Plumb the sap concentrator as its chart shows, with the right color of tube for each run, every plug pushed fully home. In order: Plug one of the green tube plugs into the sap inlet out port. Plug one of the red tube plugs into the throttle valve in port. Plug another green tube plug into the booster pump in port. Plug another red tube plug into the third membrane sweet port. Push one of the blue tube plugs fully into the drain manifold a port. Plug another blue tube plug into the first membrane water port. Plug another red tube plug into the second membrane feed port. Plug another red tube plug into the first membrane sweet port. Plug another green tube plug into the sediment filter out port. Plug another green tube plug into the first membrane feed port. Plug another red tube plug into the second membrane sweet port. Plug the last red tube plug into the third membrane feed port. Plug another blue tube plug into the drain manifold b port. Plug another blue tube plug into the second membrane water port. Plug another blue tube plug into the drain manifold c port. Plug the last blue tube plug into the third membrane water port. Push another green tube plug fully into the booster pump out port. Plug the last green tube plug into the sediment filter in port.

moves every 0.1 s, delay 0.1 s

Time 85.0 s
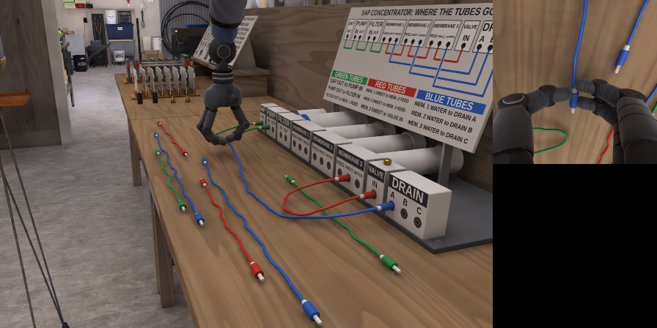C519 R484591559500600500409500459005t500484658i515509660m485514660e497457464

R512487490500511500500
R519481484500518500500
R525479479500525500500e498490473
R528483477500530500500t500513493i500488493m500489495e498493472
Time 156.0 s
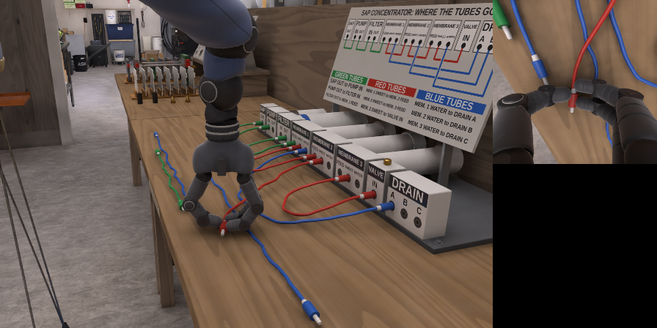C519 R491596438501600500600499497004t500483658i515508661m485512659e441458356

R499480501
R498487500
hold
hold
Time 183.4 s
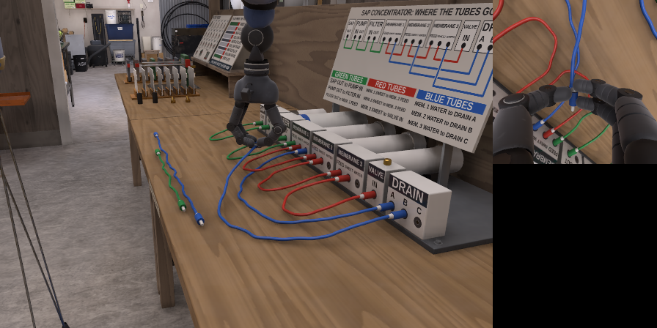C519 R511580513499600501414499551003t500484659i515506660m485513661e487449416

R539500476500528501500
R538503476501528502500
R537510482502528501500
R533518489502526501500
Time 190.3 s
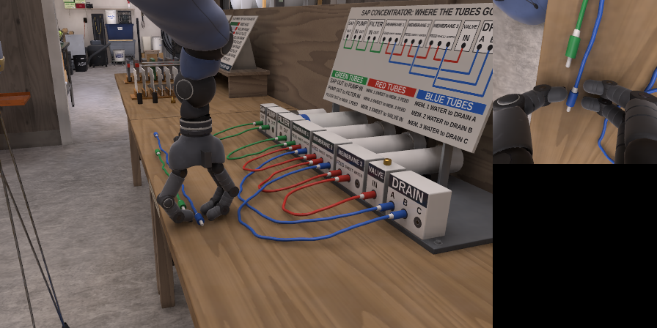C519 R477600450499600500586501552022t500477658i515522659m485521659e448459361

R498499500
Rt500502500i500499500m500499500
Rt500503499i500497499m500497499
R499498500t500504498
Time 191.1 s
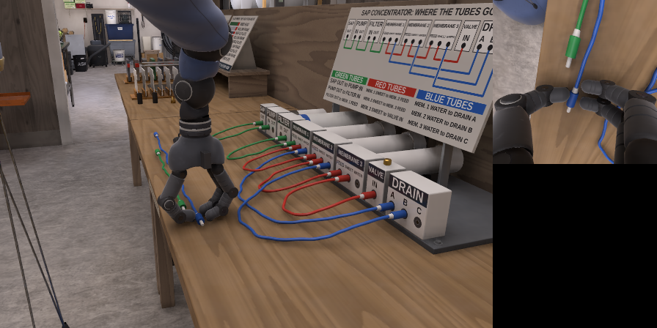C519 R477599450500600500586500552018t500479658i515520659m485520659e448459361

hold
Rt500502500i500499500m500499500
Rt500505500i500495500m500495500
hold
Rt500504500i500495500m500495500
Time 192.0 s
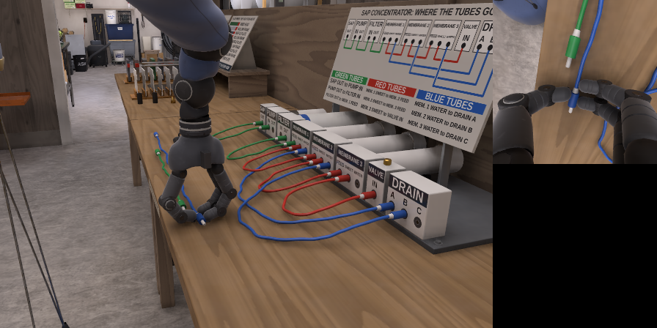C519 R477599450500600500586500552009t500483659i515514660m485514660e448459361

Ri500494500
Ri500494499
Ri500494499
Ri500494499
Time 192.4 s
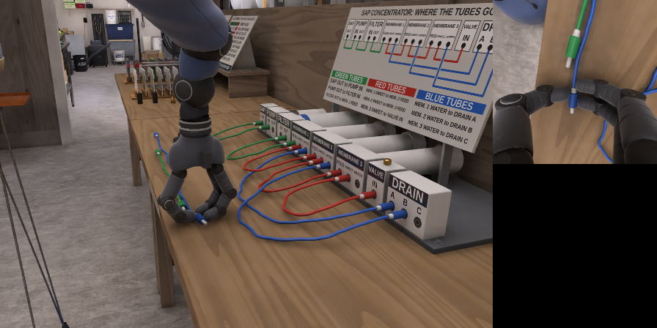C519 R477599450500600500586500552009t500480659i515509661m485515660e448459361

Rt500502500i500499499m500499500
Rt500509496i500494496m500494497
Rt500515492i500489493m500489494
Rt500518490i500486491m500486492
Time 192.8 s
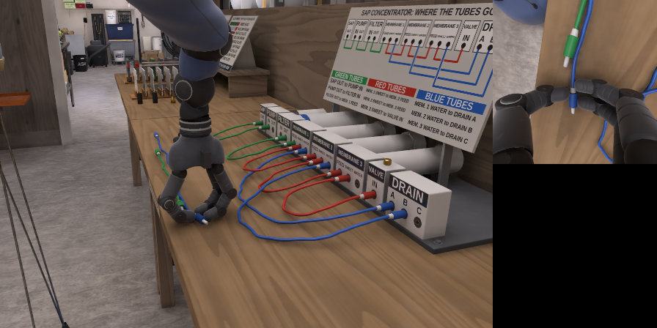C519 R477599450500600500586500552007t500482658i515508661m485514660e448459361

hold
R499492500i500485491
R499483501
R498479501m500487493
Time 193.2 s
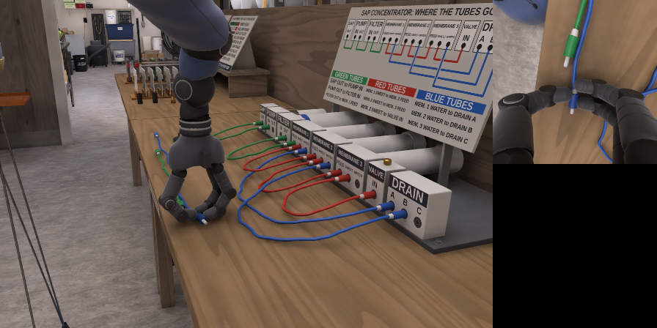C519 R477597450500600500586500552003t500485657i515508661m485513659e446459360

R498480501
R499487501
R499494500
hold
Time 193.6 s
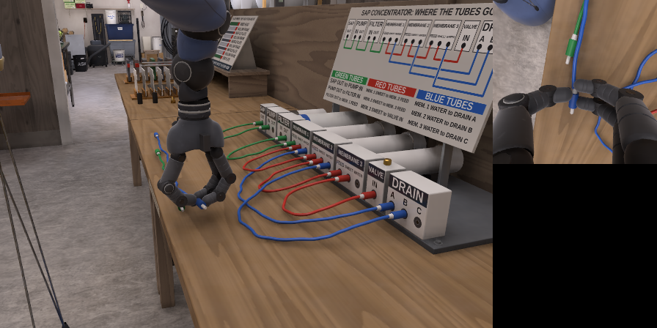C519 R477591450500600500586500552003t500485657i515508661m485513659e445458358

hold
hold
hold
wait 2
R507492497
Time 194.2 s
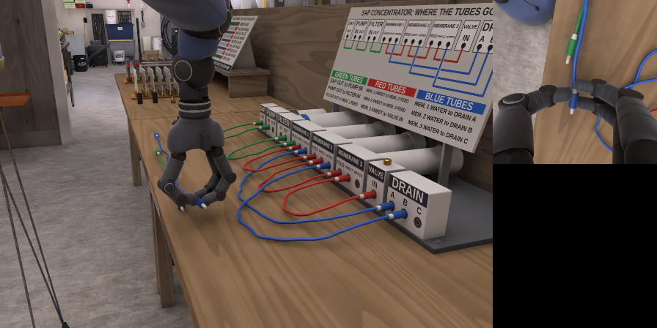C519 R477591450500600500586500552003t500485657i515508661m485513659e445458358

R518484493
R532478488
R544478484
R552484481499499500500
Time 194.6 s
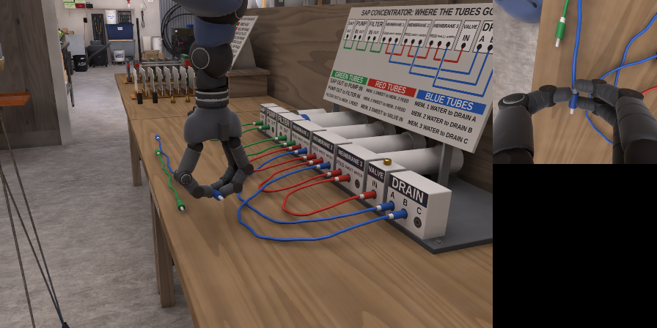C519 R491583445499600501586500552003t500485657i515508661m485513659e443457357

R557491480
R558496480
R558497480
R556498479500497498500
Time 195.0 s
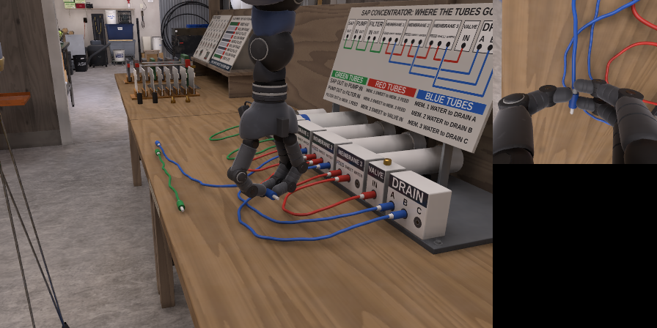C519 R517581436499600500585501552003t500485657i515508661m485513659e449457362

R555498479500493497500
R549498482501485497500e515499513
R542499484503476496500e512498510
R533499488504468495500
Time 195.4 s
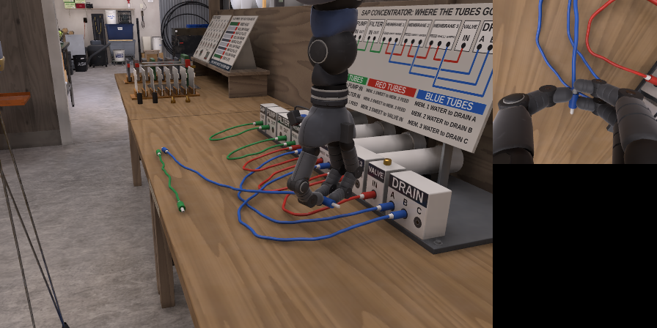C519 R540581428501600504571497570003t500485657i515508661m485513659e454456367

R525499490505463496500
R522499491506461497500
R521499492506462497500
R520500493507462498500
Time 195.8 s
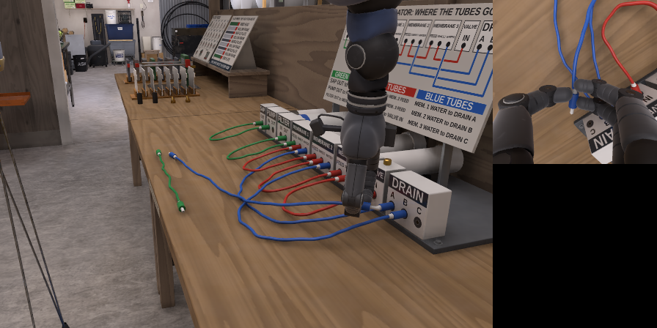C519 R551581424500599513521487597003t500485657i515508661m485513659e457457370

R520502494507463500500e523503526
R521509496508468502500e532505538
R521516499510473503500e538510548
R517517501509480503500
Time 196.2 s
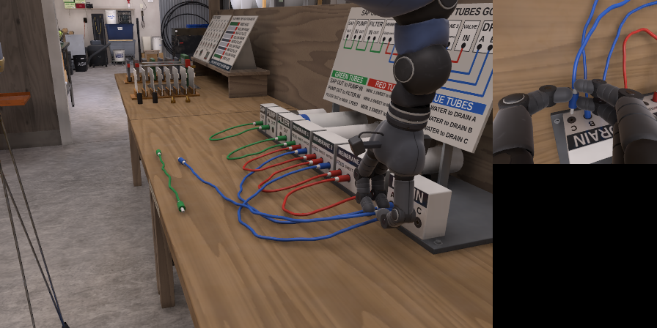C519 R560586422488596525473473592003t500485657i515508661m485513659e469459384

R511514502507488503500
R505508501504494502500
R500501500
R497498500
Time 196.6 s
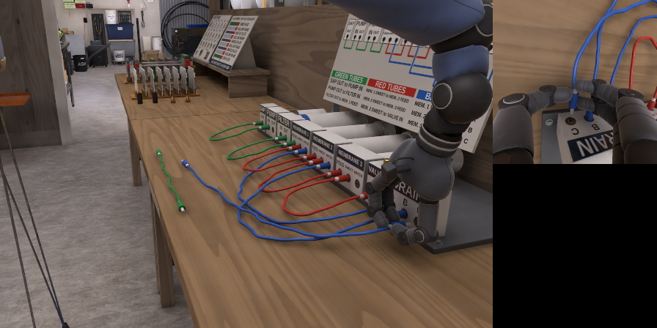C519 R564591422481594530464465586003t500485657i515508661m485513659e476463394

hold
hold
hold
R504499502500499500500
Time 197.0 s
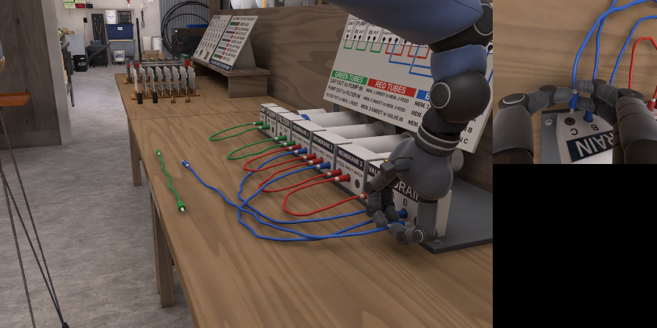C519 R564591423482594530464466587003t500485657i515508661m485513659e476463394

R509498503500498499500
R508498505
R505497503
R504497502500500500500
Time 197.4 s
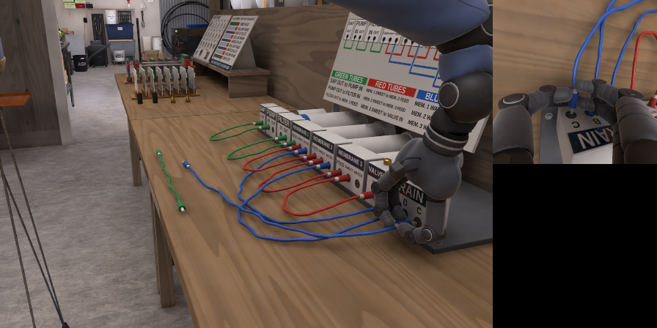C519 R568591424482594529462466586003t500485657i515508661m485513659e479464400

R505497503
R507498504
R508498505
R509498505
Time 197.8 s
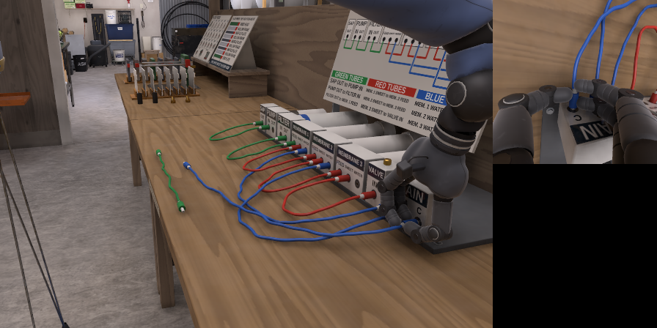C519 R570591424482594530462466586003t500485657i515508661m485513659e482465405

R510498505
R508497505
hold
R504498503t500515491i500483490m500485493
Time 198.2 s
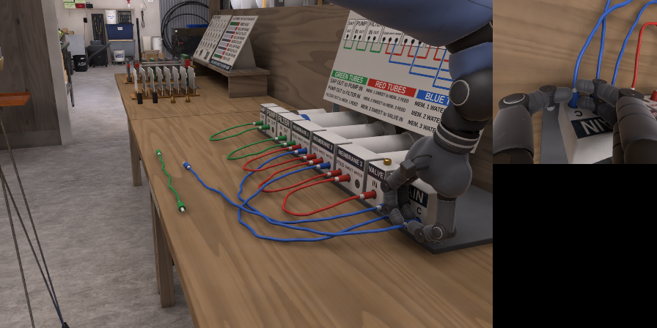C519 R572591425482594529462466586004t500485658i515509662m485514660e483466408

R501499502
R498499502
R496499502
hold
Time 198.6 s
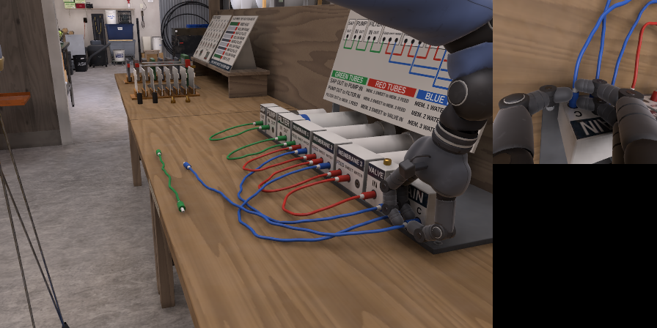C519 R571591425483594530462466586003t500485658i515508662m485513660e482465405

hold
hold
R497497500500500500500
R497497500
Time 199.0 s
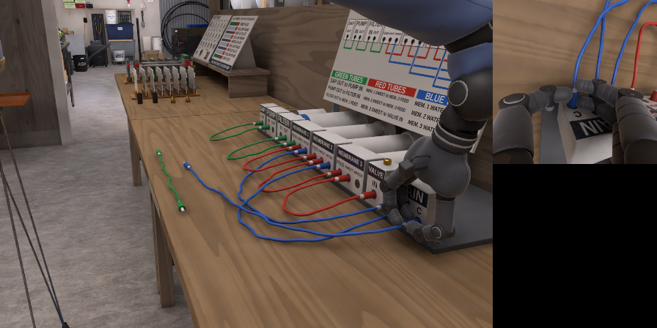C519 R571590425483594530462466586003t500485658i515508662m485513660e481465404

hold
Rt500517490i500483489
hold
R497497500
hold
